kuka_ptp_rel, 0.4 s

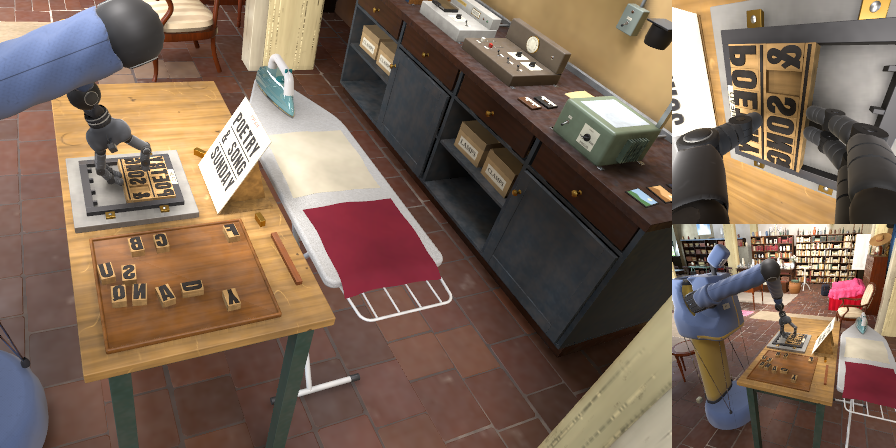R joints 113 0 -115 119 -67 -10 26, 613 150 930, 36 1 -93, -93 -1 -36, 56, tips 0 -40 177, 15 38 178, -15 38 178. Torso joints 678. Base. Camera 507 -1172 1917, 40 65 -64, 91 -38 18

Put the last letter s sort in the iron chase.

PTP_REL {A1 1.17, A2 2.56, A3 0.24, A4 2.19, A5 1.13, A6 0.07, A7 -4.09}
GRIP(57.5)
SET_index({index_x 0.0, index_y 1.6, index_z 0.1})
SET_middle({middle_x 0.0, middle_y 0.9, middle_z -0.1})
